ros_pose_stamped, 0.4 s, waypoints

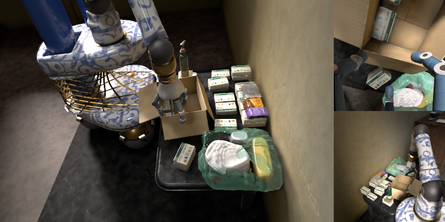R 350 -403 141, 6 0 -100, 99 -8 6, 88, tips 0 -52 146, 44 26 147, -45 26 147. Base. Camera 414 -1022 777, -11 70 -71, 99 2 -13
pose: {position: {x: 0.3497, y: -0.4027, z: 0.1410}, orientation: {x: 0.736, y: 0.676, z: 0.025, w: 0.021}}
gripper: {position: 0.0877}
thumb: {thumb_x: 0.0000, thumb_y: -0.0523, thumb_z: 0.1464}
index: {index_x: 0.0444, index_y: 0.0261, index_z: 0.1470}
middle: {middle_x: -0.0448, middle_y: 0.0257, middle_z: 0.1466}
base: {forward: 0.0000, left: 0.0000, turn_left: 0.000}

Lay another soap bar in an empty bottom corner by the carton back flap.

pose: {position: {x: 0.3721, y: -0.5091, z: 0.1154}, orientation: {x: 0.812, y: 0.578, z: 0.072, w: 0.035}}
gripper: {position: 0.0884}
thumb: {thumb_x: 0.0000, thumb_y: -0.0527, thumb_z: 0.1463}
index: {index_x: 0.0449, index_y: 0.0265, index_z: 0.1470}
middle: {middle_x: -0.0454, middle_y: 0.0260, middle_z: 0.1466}
